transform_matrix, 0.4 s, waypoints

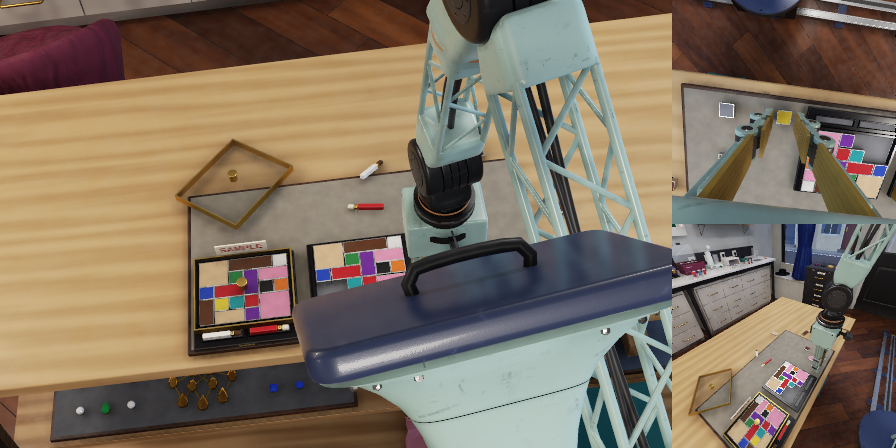R 615 163 857, 0 1 -100, 0 100 1, 36. Base. Camera -290 300 2301, 60 1 -80, -9 -99 -8
matrix: -1.000 0.004 0.000 0.615 0.004 1.000 0.010 0.163 0.000 0.010 -1.000 0.857; gripper: 0.036
base: 0.000 0.000 0.000

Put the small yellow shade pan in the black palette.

matrix: -1.000 0.003 -0.002 0.615 0.003 1.000 0.000 0.164 0.002 0.000 -1.000 0.842
